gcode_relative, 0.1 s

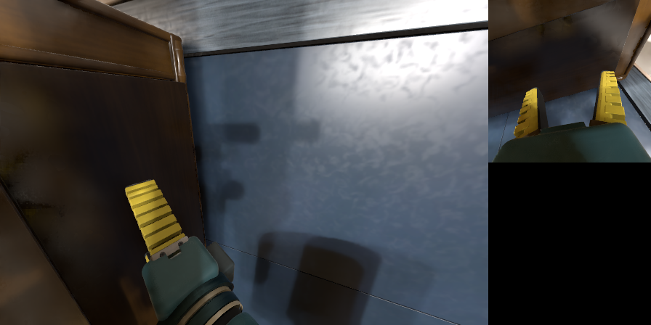R 408 219 1718, 44 89 9, -4 -8 100, 90. Base. Camera 287 32 1879, 87 32 -37, 35 -94 0

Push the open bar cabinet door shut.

M2
